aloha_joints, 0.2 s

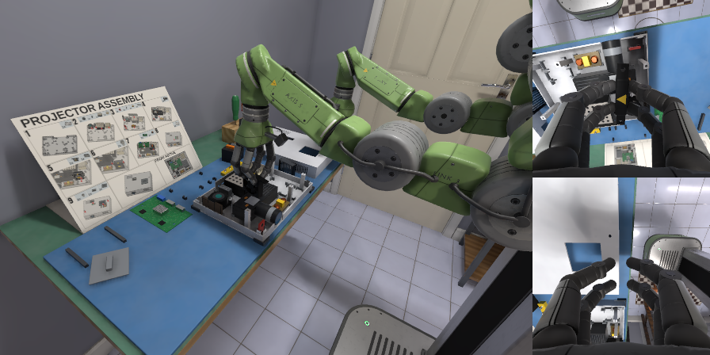R joints 9 -27 97 41 124 143 -67, 471 -258 129, 1 0 -100, -100 -4 -1, 14, tips 18 -15 146, 18 15 146, -18 16 146, -18 -15 146. L joints -7 -3 81 34 60 -148 -33, 538 142 148, 0 1 -100, 18 98 1, 13, tips 19 15 146, 18 -14 146, -18 -14 146, -18 15 146. Torso joints 676. Base. Camera 213 622 506, 43 -73 -53, -84 -54 6
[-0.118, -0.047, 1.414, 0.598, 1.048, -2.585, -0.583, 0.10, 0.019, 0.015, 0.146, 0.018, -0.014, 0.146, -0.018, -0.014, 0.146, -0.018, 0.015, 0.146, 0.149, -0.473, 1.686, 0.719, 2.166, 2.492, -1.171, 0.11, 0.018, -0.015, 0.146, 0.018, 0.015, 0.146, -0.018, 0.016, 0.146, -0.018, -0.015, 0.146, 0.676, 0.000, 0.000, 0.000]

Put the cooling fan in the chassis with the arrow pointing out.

[-0.202, -0.041, 1.381, 0.624, 1.049, -2.577, -0.842, 0.00, 0.019, 0.006, 0.141, 0.018, 0.001, 0.139, -0.018, 0.001, 0.139, -0.018, -0.001, 0.139, 0.149, -0.474, 1.672, 0.728, 2.174, 2.481, -1.163, 0.11, 0.018, -0.015, 0.146, 0.018, 0.015, 0.146, -0.018, 0.016, 0.147, -0.018, -0.016, 0.146, 0.681, 0.000, 0.000, 0.000]
